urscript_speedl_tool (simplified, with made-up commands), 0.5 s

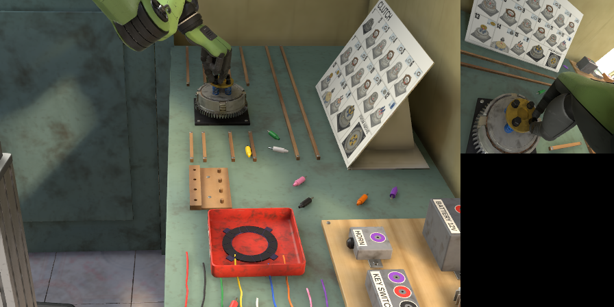R -13 707 1498, 3 100 -1, 90 -4 -44, 1, tips 13 35 124, 16 57 126, 7 45 63, -10 43 55. Base. Camera 814, 2 53 85, 100 -3 0

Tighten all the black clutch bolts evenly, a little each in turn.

speedl(in_tool([0.000, 0.000, 0.000, 0.00, 0.00, 0.00]), a=5)
rq_move(239)
set_thumb([-0.003, -0.012, 0.002])
set_index([0.000, 0.016, 0.002])
set_middle([0.000, 0.000, 0.000])
set_ring([0.000, 0.000, 0.000])
set_base([0.000, 0.000, 0.000])
